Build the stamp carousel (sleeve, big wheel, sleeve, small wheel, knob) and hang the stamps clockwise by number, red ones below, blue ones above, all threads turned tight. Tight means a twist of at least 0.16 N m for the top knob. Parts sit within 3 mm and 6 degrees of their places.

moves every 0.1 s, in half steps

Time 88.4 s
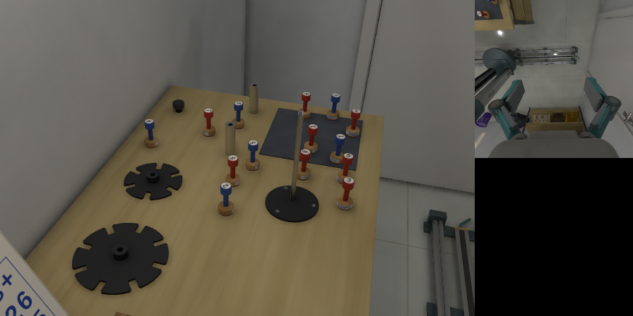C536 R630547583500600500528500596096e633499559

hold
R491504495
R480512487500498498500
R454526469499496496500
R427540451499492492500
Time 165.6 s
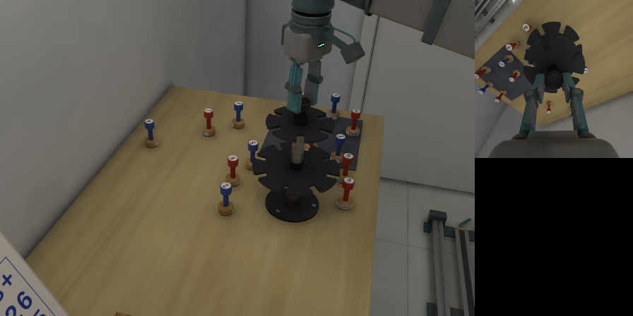C536 R529607441500600500425500433030e550553428

hold
hold
hold
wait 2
R500500500500536500500
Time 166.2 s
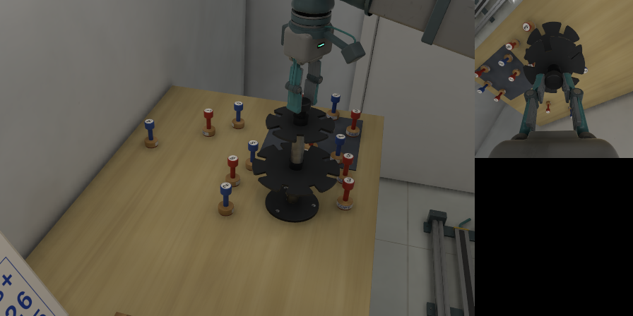C536 R529607441500600500426500433030e550553428

R500500500500570500500
R500500500500600500500
R500500500500612500500
R500500500500618500500
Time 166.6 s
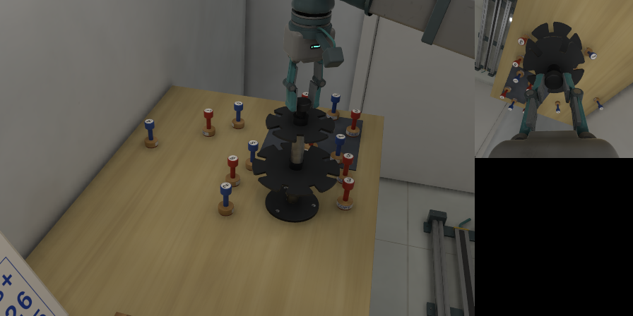C536 R529607441500600500403500477030e550553428

R500500500500620500500
R498500500500620500500
R498500500500620500500
R498500500500620500500
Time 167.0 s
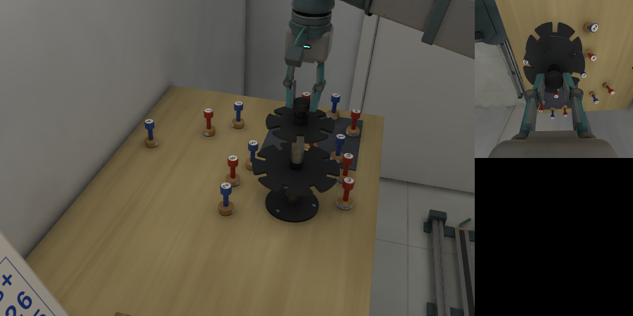C536 R529607441500600500408500540030e550553428

R498500500500620500500
R498500500500618500500
R498500500500618500500
R498500500500620500500
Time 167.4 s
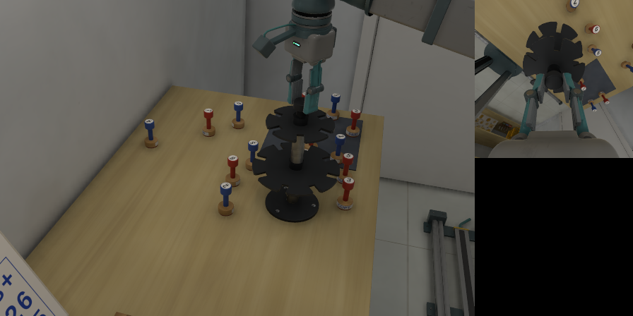C536 R529607441500600500450500587030e550553428

R498500500500620500500
R498500500500620500500
R498500500500620500500
R498500500500620500500
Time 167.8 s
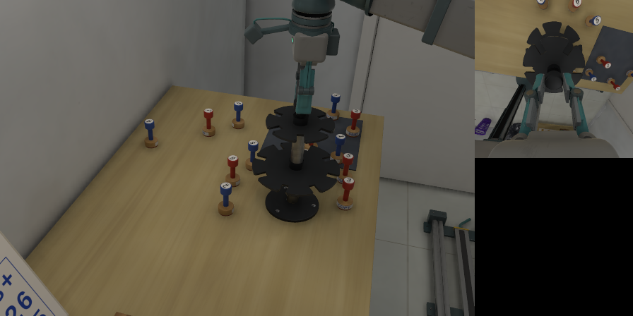C536 R529607441500600500512500599030e550553428

R498500500500620500500
R498500500500618500500
R498500500500618500500
R498500500500620500500
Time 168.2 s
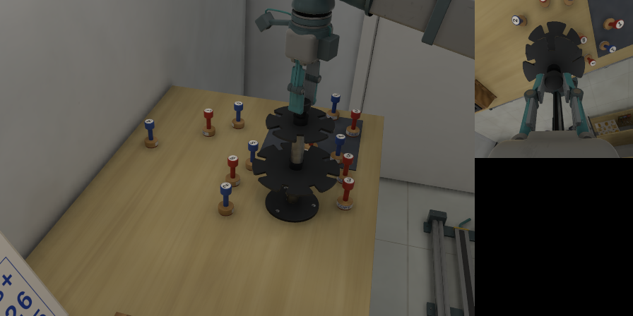C536 R529607441500600500569500573030e550553428

R498500500500620500500
R498500500500620500500
R498500500500616500500
R498500500500596500500
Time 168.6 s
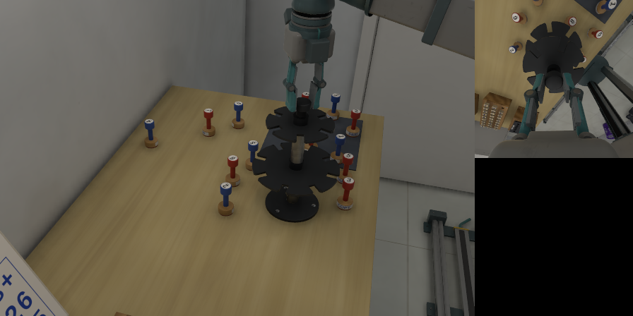C536 R529607441500600500598500518030e550553428

R498500500500572500500
R498500502500554500500
R498500502500544500500
R498500502500542500500
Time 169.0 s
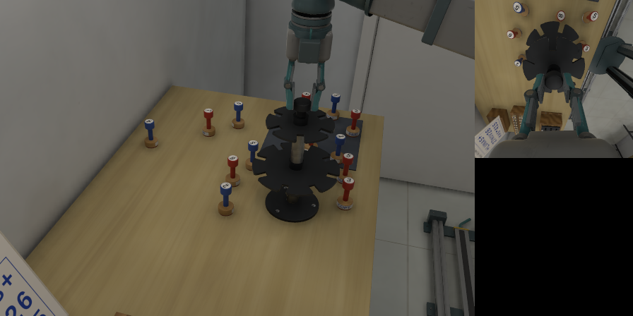C536 R529607441500600500599500487030e550554428

R498500500500544500500
R498500500500564500500
R498500500500586500500
R498500500500604500500
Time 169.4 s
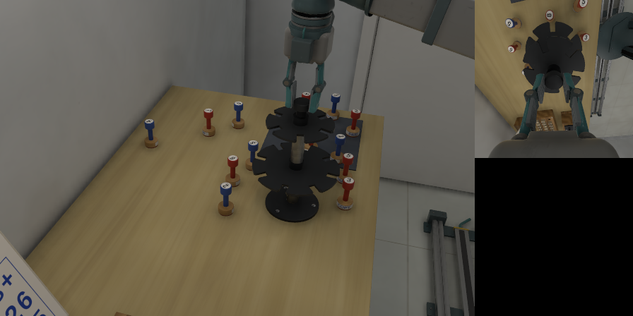C536 R529607441500600500588500453030e550554428

R498500502500614500500
R500500502500618500500
R500500500500616500500
R500500500500474500500
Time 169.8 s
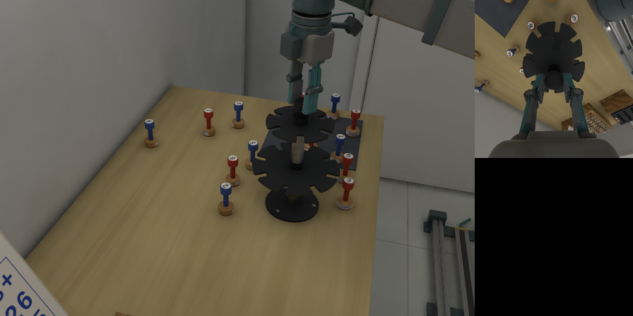C536 R529607441500600500547500412030e550554428

R500500500500440500500
hold
hold
hold
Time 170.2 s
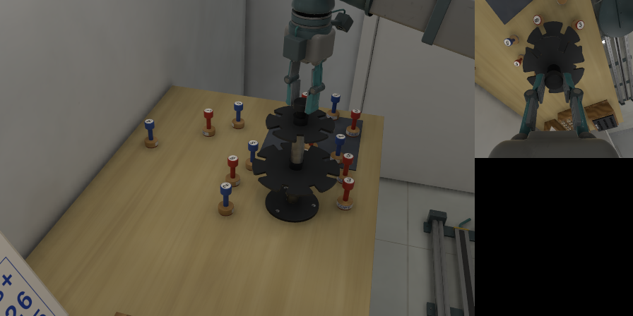C536 R529607441500600500571500430030e550553428

R500500500500504500500
R500500500500518500500
R500500500500528500500
R500500500500532500500
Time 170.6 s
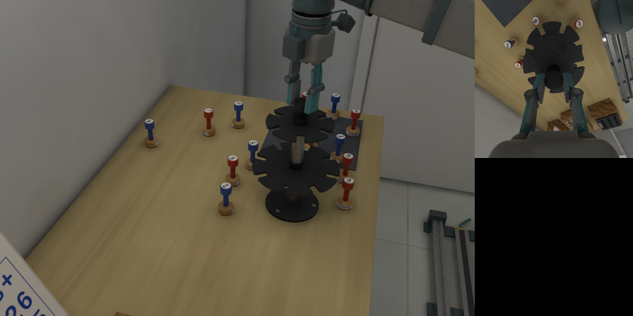C536 R529607441500600500566500425030e550553428

R500500500500526500500
hold
hold
hold
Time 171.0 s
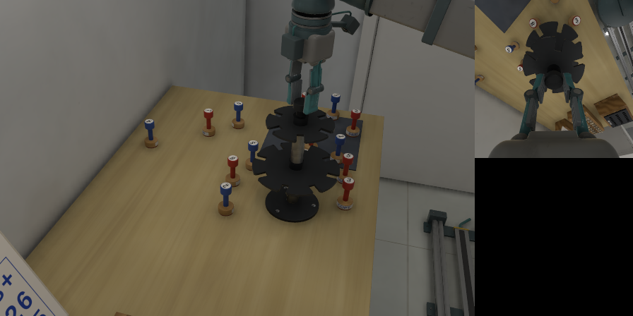C536 R529607441500600500559500419030e550553427

hold
R500500500500502500512
hold
hold
hold
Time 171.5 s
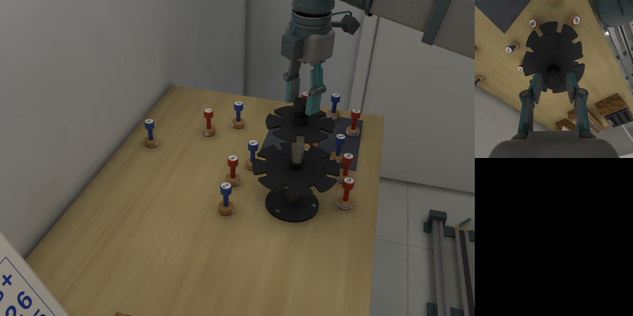C536 R529607441500600500559500419042e550553427

hold
hold
R500488502500500500494
R503476508498500502500
R514472526497496505500
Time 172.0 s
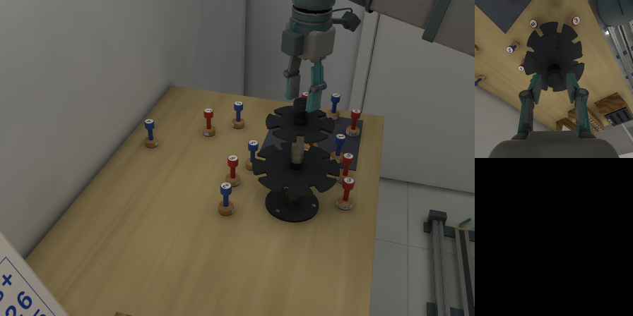C536 R529605441499600499559500419040e550552428

R528480546493494509500
R540504574490492514500
R548530596487490518500
R545558604485488521500
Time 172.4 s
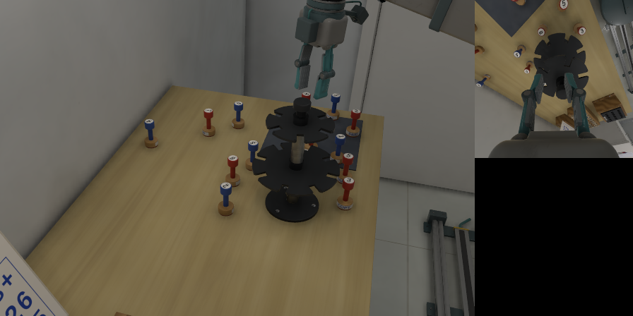C536 R535605452492599494562500422036e557552438

R539578605485488523500
R533590602485488523500
R528596601485488523500
R528600601485488521500
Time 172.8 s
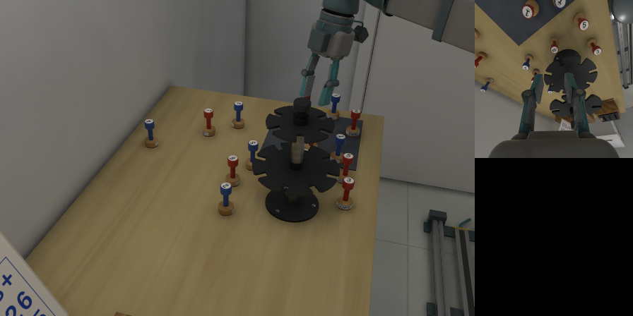C536 R540619468481597484567501426036e566564456

R526600599485488521500
R526598597485488519500
R525592591485488519500
R520576576486490514500
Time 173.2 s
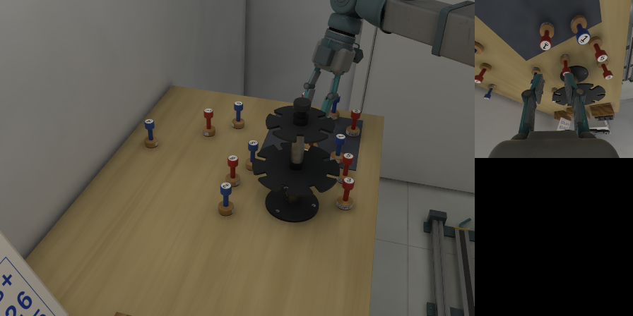C536 R544634483473593474572502431036e573578475

R515556556490494512500
R509534533
hold
hold
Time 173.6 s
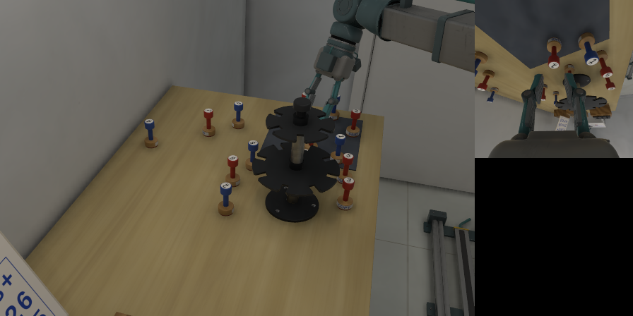C536 R545640489469590470573503432036e576586485

hold
hold
R498518500
R498536500
R498550500
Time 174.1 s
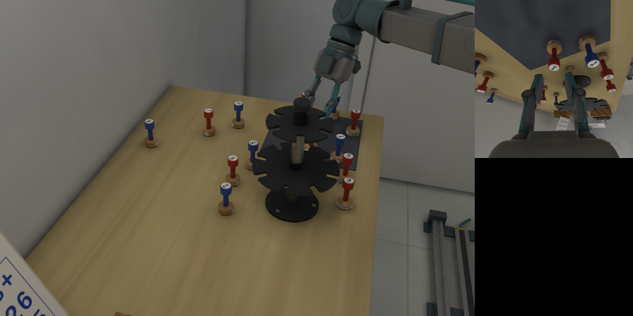C536 R545642489469591471573503432036e576588485

R500550500
R500538500
R500526500500498500478
hold
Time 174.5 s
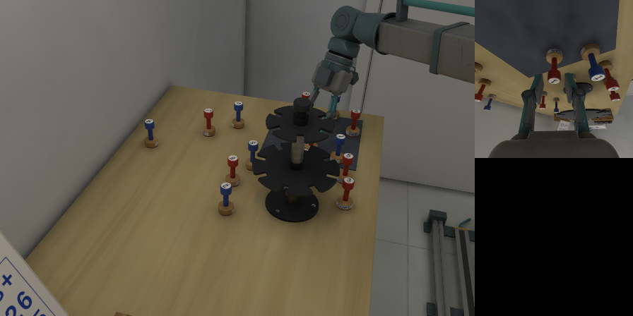C536 R545649489469591470573503432036e576594485

R500508500
hold
hold
hold
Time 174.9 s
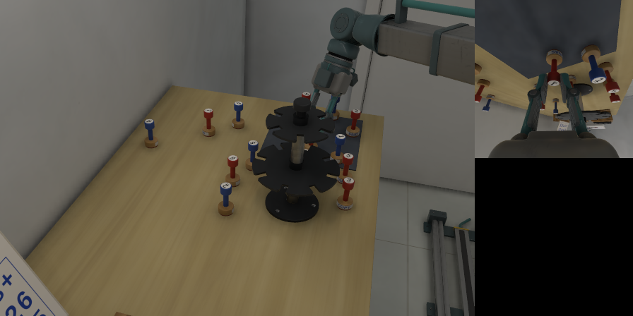C536 R545649489469590470574503432021e576594485

hold
R500488500500500500490
R503472495
R511444478
R520420458
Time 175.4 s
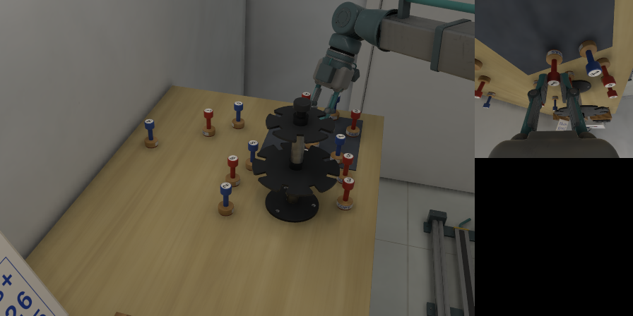C536 R546645488470591470574503432021e576591484

R527402439
R533396428
R536394421
R537398417
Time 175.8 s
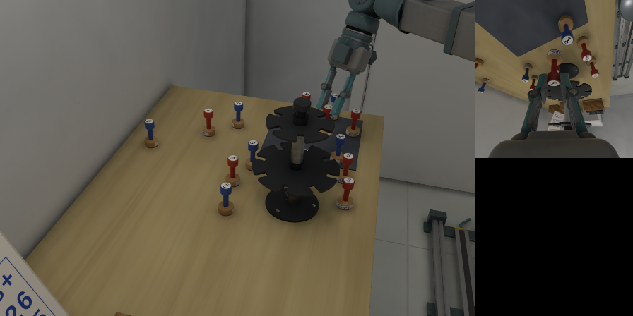C536 R550631478470591471574503432021e581578474

R534414409
R531438404
R523482405
R514526411
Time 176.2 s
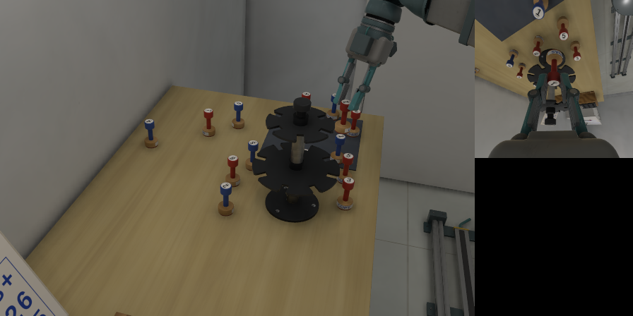C536 R556620462469591471574503432021e587569460

R502570423
R494592438
R491588457
R491568471
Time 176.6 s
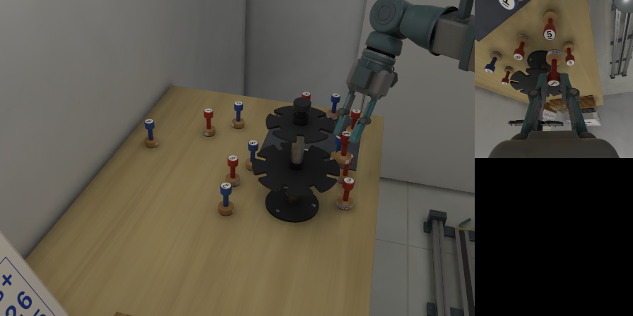C536 R555633453469590470574503432021e587578450

R495540485
hold
hold
hold
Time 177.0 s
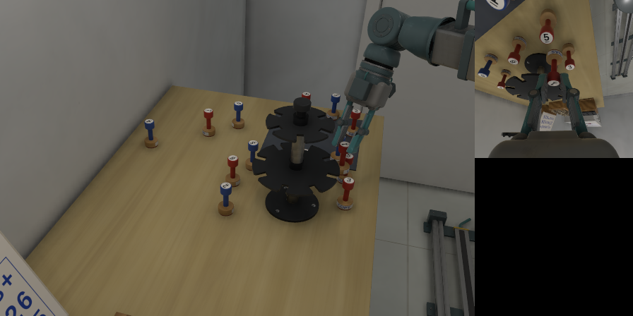C536 R555636451469590470574503432021e587582448

hold
R489502494
R476504490
R461506484
R455506483
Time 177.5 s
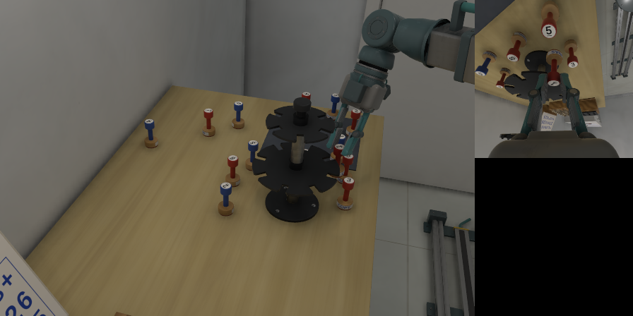C536 R552637450470591470574503433021e585583447

R454506491
R458504501
R462504518
R466504530
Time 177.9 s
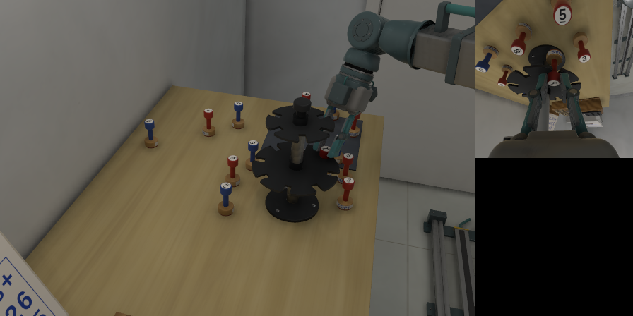C536 R544638450470591470574503432021e579583448

R465504536
R463504536
R460504531
R463502524
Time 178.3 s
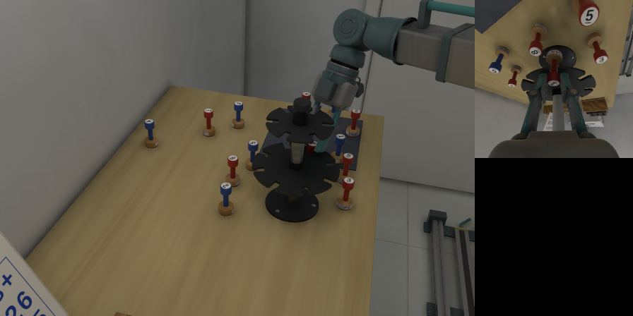C536 R539638455470590470574503432021e573584453

R472502517
R485500508500500500515
hold
hold
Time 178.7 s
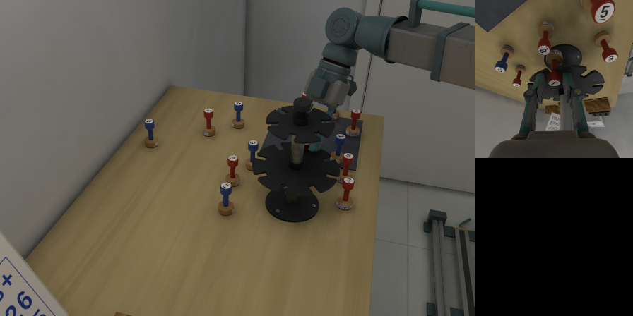C536 R536638457470591470574502432036e570584455

hold
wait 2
R510498511
R524494524
R545492551
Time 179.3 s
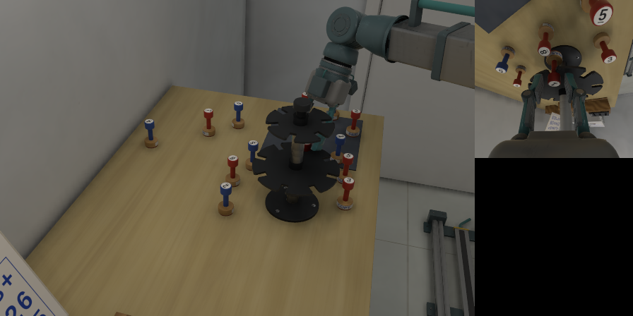C536 R537638458470590470574503432036e571584456

R563494575
R577498597
R584504608
R587508613
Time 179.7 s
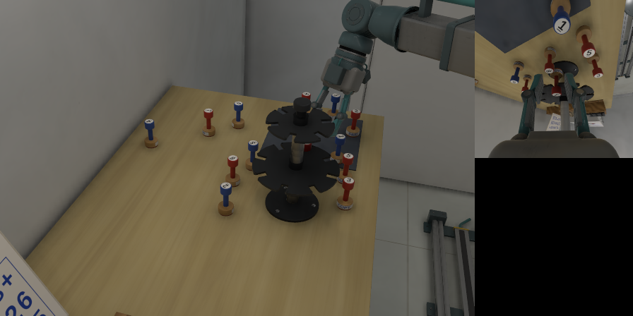C536 R548637471469590470574503432036e579584468

R588510615
R588510617
R586510618
R586508616
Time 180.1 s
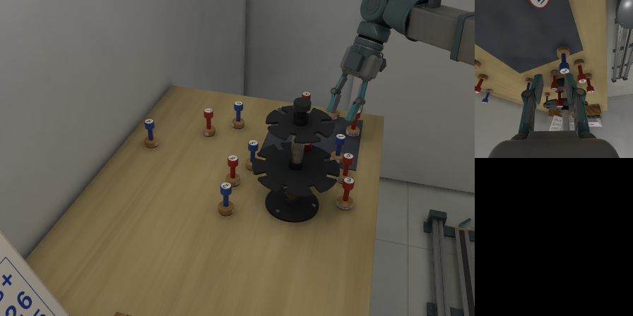C536 R561639489469590470574503432036e590585484

R580508609
R567506588
R549506565
R528504538
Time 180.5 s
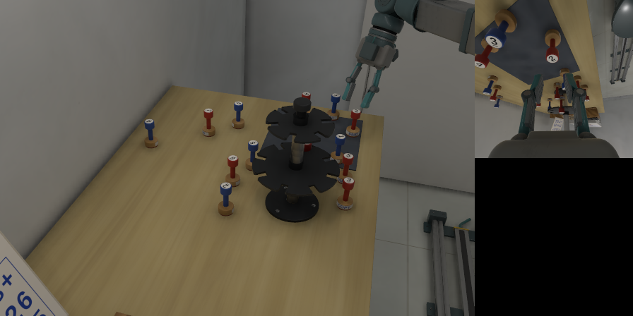C536 R572640505469590470574503432036e599586498

R515502520
R505500507
hold
hold
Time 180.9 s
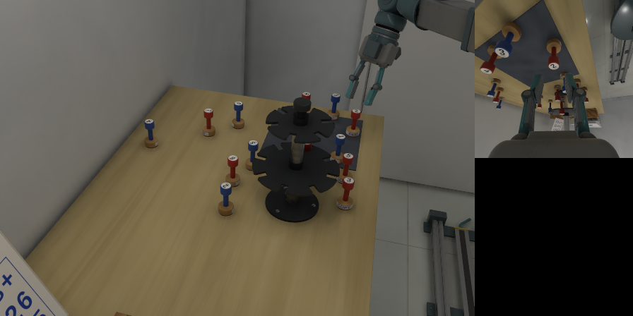C536 R574640507470590470574503433036e600586501

R498518500
R498536500
R498550502
R500550502
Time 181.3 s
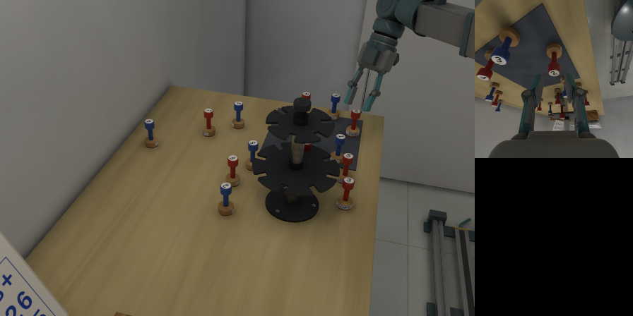C536 R574644507470590470574502432036e600590501

R500538500
R500526500500502500478
R500514500
hold
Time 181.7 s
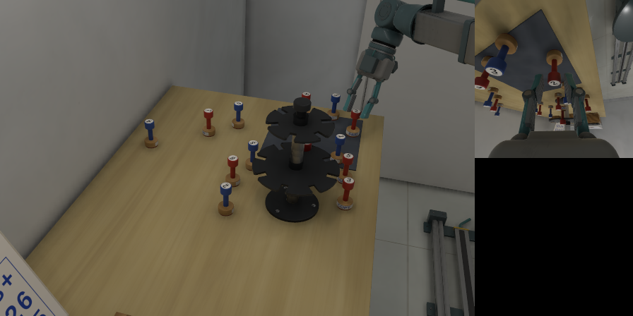C536 R574650507469590470573502432030e600594501

R500504500
hold
hold
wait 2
R500488498500500500490
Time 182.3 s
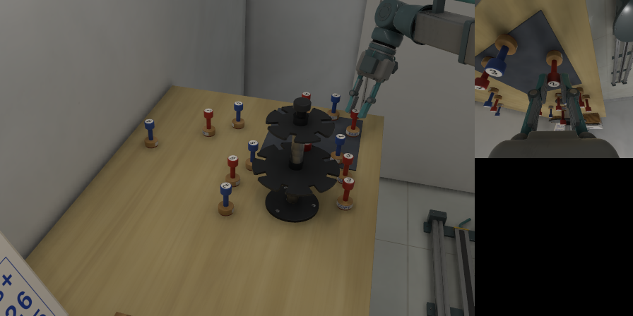C536 R574650507469590470573503432021e600594501

R497472492
R490446473
R482426450
R474414427
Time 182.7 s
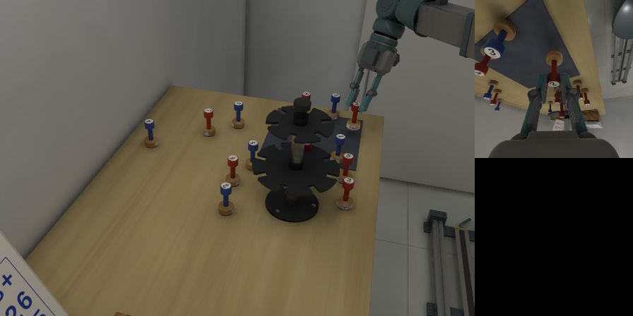C536 R572642503469591471573503432021e599589498

R469412412
R468416400
R468426390
R469436381
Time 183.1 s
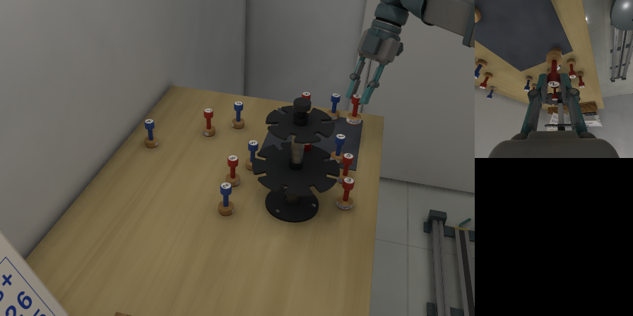C536 R567629487469591471573503432021e596577483

R468446376
R469456373500500500500
R469466371
R466490376
